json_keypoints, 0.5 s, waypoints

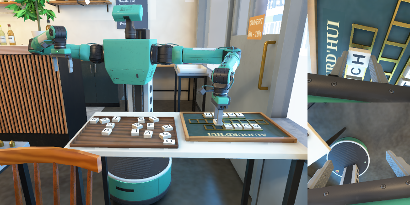R 387 -299 255, 0 0 -100, -18 -98 0, 110. L 464 585 58, 1 0 -100, -97 -24 -1, 43. Base. Camera 1423 530 429, -92 -25 -30, -26 97 -1
{"right": {"points": [386.5, -298.9, 374.9, 398.5, -234.8, 255.1, 374.5, -362.6, 254.8]}, "left": {"points": [462.8, 585.5, 178.4, 433.1, 577.9, 58.2, 494.2, 593.0, 58.6]}, "base": [0.0, 0.0, 0.000]}

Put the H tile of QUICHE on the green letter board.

{"right": {"points": [387.4, -298.5, 374.8, 398.4, -234.9, 254.6, 375.2, -362.8, 255.0]}, "left": {"points": [457.8, 593.6, 172.5, 431.8, 587.6, 52.3, 485.1, 600.7, 52.7]}, "base": [0.0, 0.1, 0.000]}
